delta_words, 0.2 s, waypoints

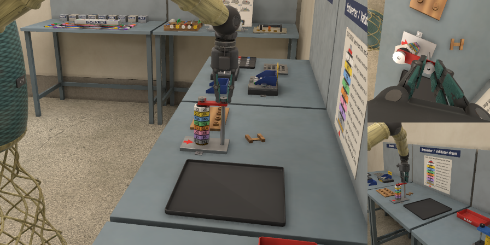R 123 409 1301, 0 100 0, 99 0 -11, 22. Base. Camera 591, 0 36 93, 100 1 0

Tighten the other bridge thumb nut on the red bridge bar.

R near 1 ccw 1 open 12 B500500500
